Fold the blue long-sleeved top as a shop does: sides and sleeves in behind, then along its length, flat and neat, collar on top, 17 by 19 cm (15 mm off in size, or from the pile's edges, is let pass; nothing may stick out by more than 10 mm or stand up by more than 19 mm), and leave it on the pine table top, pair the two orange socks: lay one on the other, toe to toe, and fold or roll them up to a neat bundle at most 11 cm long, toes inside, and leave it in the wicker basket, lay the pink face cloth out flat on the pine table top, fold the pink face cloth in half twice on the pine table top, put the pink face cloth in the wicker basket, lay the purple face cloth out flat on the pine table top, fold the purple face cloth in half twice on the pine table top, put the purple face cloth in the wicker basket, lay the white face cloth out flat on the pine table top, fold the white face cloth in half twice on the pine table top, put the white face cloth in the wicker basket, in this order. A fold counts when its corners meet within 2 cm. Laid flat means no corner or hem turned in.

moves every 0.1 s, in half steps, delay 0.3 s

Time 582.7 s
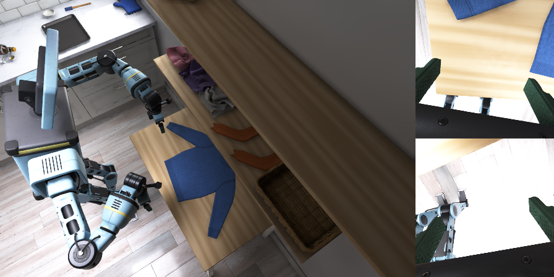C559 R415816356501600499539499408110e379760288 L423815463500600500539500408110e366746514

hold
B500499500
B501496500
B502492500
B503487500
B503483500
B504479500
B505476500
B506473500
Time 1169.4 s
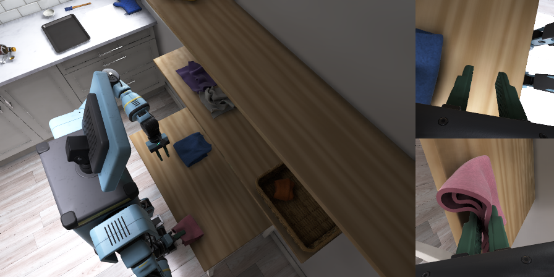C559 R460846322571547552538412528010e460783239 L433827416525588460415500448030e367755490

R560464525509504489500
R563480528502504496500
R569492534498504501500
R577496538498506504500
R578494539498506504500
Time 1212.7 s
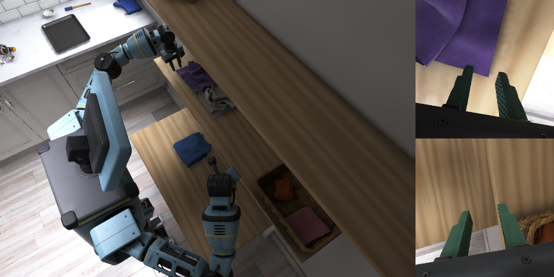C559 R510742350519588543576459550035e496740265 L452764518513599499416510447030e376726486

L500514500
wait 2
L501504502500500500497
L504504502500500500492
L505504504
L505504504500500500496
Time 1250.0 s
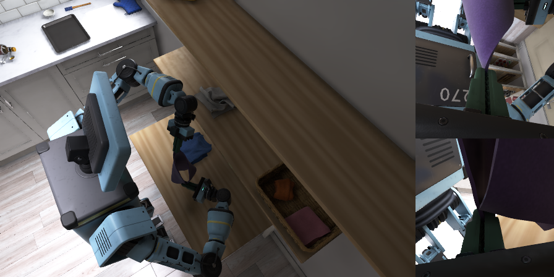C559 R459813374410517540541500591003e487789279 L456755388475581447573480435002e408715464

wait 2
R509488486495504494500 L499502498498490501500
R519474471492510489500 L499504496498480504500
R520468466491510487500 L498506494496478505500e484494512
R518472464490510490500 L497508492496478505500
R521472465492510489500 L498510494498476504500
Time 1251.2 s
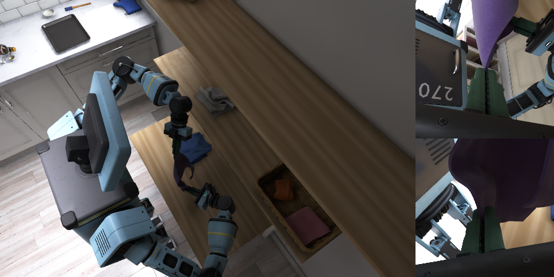C559 R465804363419533548551502586003e487777264 L456758386485578440588483456002e404715468

R519476459486510488500 L496520488495476506500
R520476456486510488500 L497524485494478505500
R519478454486510488500 L497526482494478505500
R516478454485510486500 L496530481494476505500
R515480452483510487500 L497532480494476505500
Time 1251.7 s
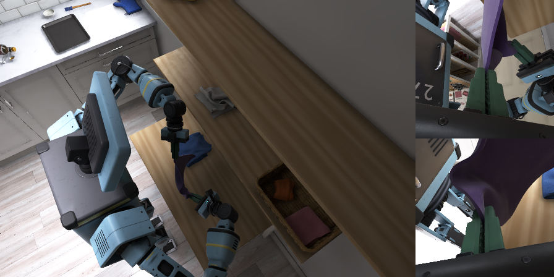C559 R471797352429548551560504580003e484765252 L455763383496576435597486478002e400717472

R515482452483510487500 L497534480492476506500
R514486455485510486500 L497534480493476508500
R512492459485510486500 L497532480495478506500
R512498462485510489500 L495530479494480505500e506484491
R512500462484510492500 L496532481492480506500
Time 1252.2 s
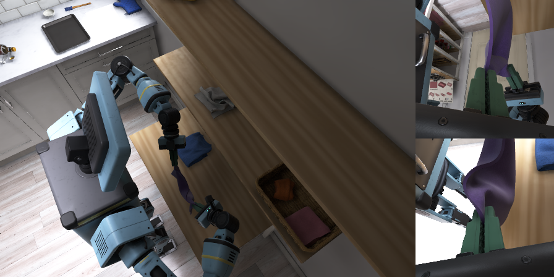C559 R475791339441564549568507573003e478753241 L454771378507571430600491501002e399719473

R508500464484510492500 L497530482493478508500
R510500466483510490500 L496528481493480508500
R508502467482510493500 L495532479493480508500
R506502468482508493500 L496534481493480508500
R508502470484508492500 L496530481496480508500
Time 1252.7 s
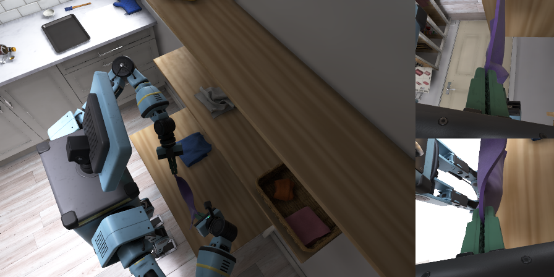C559 R478790328453576544576509565003e471746234 L453780372517567428598498521002e401716471

R506502474484510492500 L497528482496482508500
R503500483 L497518490496488505500
hold
hold
hold
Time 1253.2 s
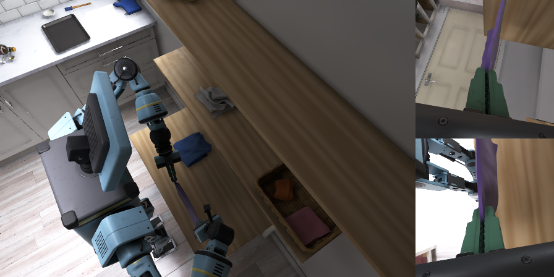C559 R480790320463586535582513556003e467742231 L452789367525565428592507538002e407709462

hold
L500500500
hold
hold
hold
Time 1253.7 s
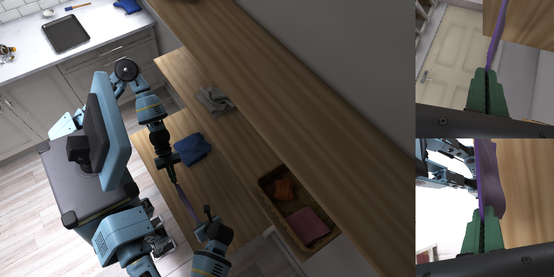C559 R481790319463587534582513555003e467741231 L452790366526564428591508540002e408708461

hold
hold
hold
hold
hold
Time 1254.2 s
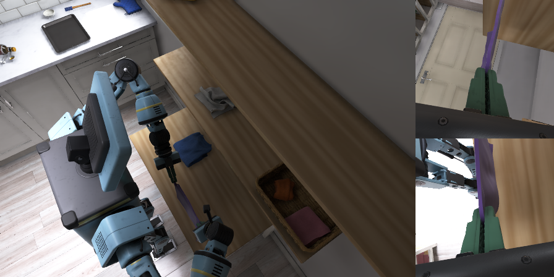C559 R481790319463587534582513555003e467741231 L452790366526564428591508540002e408708461

hold
hold
hold
hold
hold
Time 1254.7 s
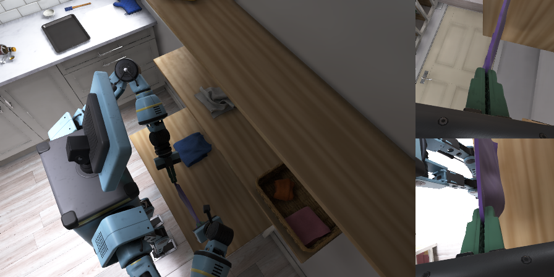C559 R481790319463586534582513555003e467741231 L452790366526564428591508540002e408708461

hold
hold
hold
hold
hold
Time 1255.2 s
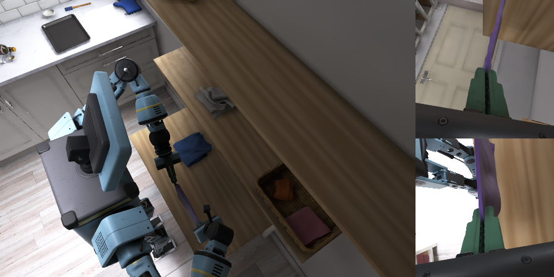C559 R481790319463586534582513555003e467741231 L452790366526564428591508540002e408708461

hold
hold
hold
hold
hold
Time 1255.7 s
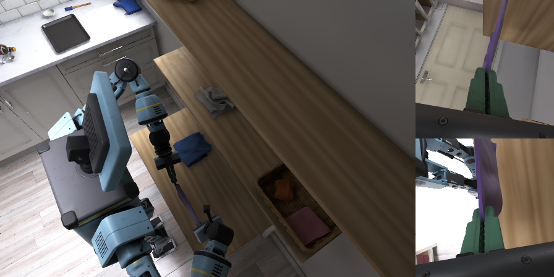C559 R481790319463586534582513555003e467741231 L452790366526564428591508540002e408708461

hold
hold
hold
hold
hold
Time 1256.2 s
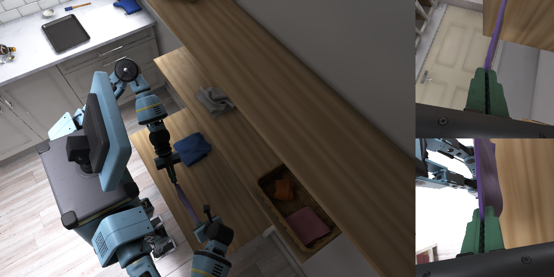C559 R481790319463586534582513555003e467741231 L452790366526564428591508540002e408708461

hold
hold
hold
R500508500 L500518500500498500500
R500518500500502497500 L500534500500496497500
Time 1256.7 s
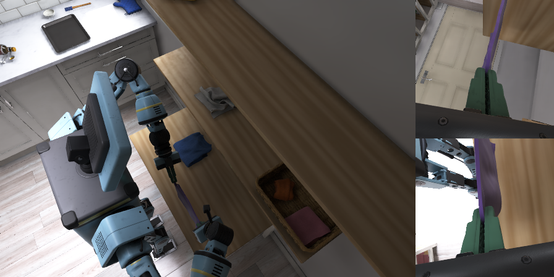C559 R481790319463586534582513555003e467741231 L452790366526564428591508540002e408708461

R503526500502502496500 L502540503500496497500
R508526504503502498500 L506536505502496496500
R518526511503502498500 L518532511502496496500
R530524518 L531526519505496496500
R542518524502500496500 L540520528505498496500
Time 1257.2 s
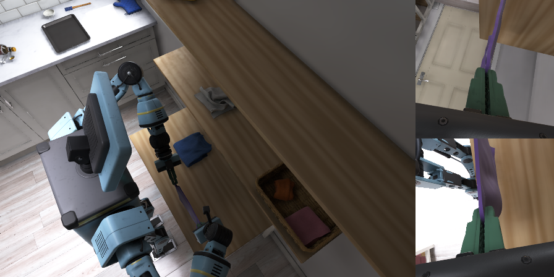C559 R481794319465587535583511555003e466741231 L452796367528564428591506542002e411709458

R550512531 L548514532505498496500
R550516531502502496500 L548516532
R546524529 L546524529504498499500
R540536525502502499500e526522526 L542534527504498499500
R538542522503502498500 L539540523504498499500
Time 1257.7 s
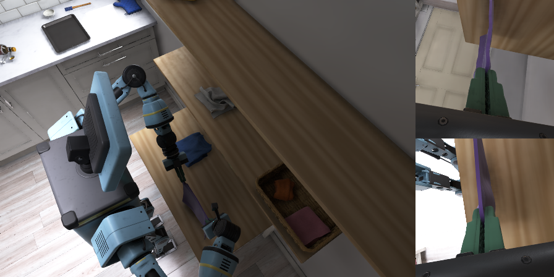C559 R491800326467587537583508555003e473748236 L462803373533565432590501544002e413716460

R538544522 L536544523504498499500
R534546520500502497500 L534544522504498499500
R534548520502502496500 L532546524504498499500
R533548521 L533544521503498498500
R531548519503500498500 L531546519503498498500
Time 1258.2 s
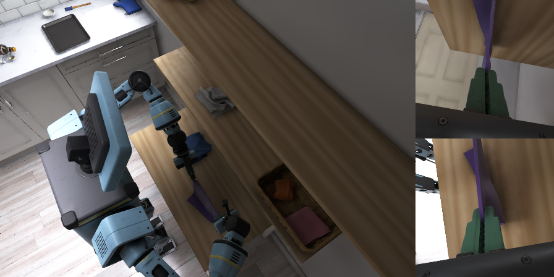C559 R502811332469586539584506554003e480755244 L473813380534567434589500545002e414730464

R533546518 L530546520504498499500
R533548518503502498500 L531546519504498499500
R531548519503502498500 L533546521505498496500
R533548521503502498500 L533548521
R534546520503502498500 L533544521503498498500e502544486
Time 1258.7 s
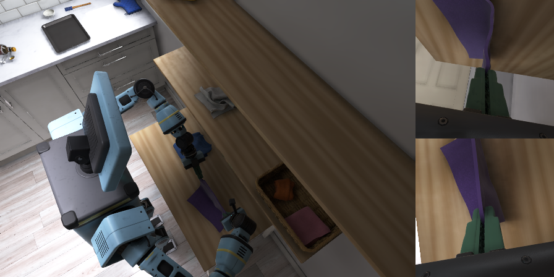C559 R511824338470586541584504554003e485764251 L482826385535569437589497546002e415745465

R533546518503502498500 L533544521504498499500e505538484
R533544518505502496500 L534542522506498498500e504540482
R531544519 L530544520504498499500e506540481
R534538520503502498500 L533536521506498498500e507532480
R530538518 L529538519506498501500e508532477
